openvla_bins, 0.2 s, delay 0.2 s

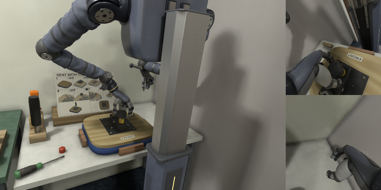R 20 -52 1338, -8 95 31, 45 -24 86, 41, tips 15 19 124, 24 75 125, 6 75 125, -10 40 66, -22 39 59. L -119 104 1011, -9 95 31, -99 -10 3, 61, tips 15 -8 124, 24 -85 126, 6 -85 125, -10 -40 66, -21 -39 60. Base. Camera 589, 8 -95 -31

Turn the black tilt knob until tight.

128 128 128 128 128 128 107 128 128 128 128 128 128 128 128 128 128 128 128 128 128 128 129 128 129 133 66 107 163 128 128 128 128 128 128 128 128 128 128 128 128 128 128 128 128 128 128
